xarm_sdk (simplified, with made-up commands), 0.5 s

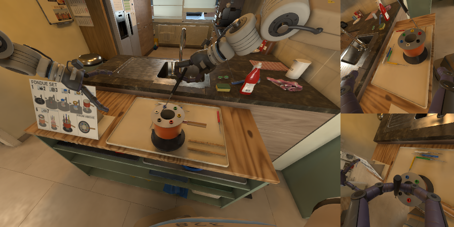R 518 -160 362, 53 50 -68, 0 -80 -59, 8, tips 0 -13 129, 0 11 130. L 565 124 318, 17 -76 -63, -93 9 -35, 126, tips 0 92 134, 0 -92 135. Base. Head -13 44. Camera 101 -20 588, 70 -17 -69, -23 -97 0
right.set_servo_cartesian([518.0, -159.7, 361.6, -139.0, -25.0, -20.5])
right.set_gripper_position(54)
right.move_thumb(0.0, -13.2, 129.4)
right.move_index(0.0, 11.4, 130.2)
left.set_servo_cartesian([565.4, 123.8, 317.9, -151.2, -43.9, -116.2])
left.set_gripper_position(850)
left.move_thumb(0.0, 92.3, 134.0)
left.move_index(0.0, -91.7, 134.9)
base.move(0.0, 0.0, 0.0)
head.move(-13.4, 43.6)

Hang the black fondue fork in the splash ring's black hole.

right.set_servo_cartesian([479.4, -89.7, 380.8, -165.0, -46.9, 17.3])
right.set_gripper_position(0)
right.move_thumb(0.0, -7.1, 126.1)
right.move_index(0.0, 1.4, 124.2)
left.set_servo_cartesian([565.4, 124.0, 317.9, -151.1, -44.0, -116.2])
left.move_index(0.0, -91.7, 135.0)
